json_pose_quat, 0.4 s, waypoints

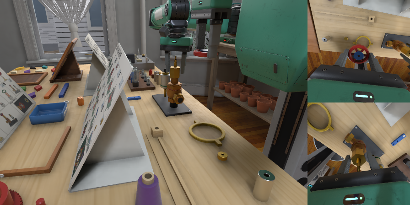R 381 -128 165, 0 0 -100, 83 -56 0, 49. L 382 118 272, -1 0 -100, 0 -100 0, 59. Base. Camera 607 578 344, -18 -90 -40, -98 20 0
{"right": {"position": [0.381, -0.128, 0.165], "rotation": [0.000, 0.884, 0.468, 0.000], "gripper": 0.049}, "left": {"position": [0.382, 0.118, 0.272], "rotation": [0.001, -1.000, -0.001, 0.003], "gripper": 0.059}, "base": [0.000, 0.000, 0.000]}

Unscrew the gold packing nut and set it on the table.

{"right": {"rotation": [-0.002, 1.000, 0.027, -0.001]}, "left": {"rotation": [0.001, -1.000, -0.001, -0.001], "gripper": 0.049}}
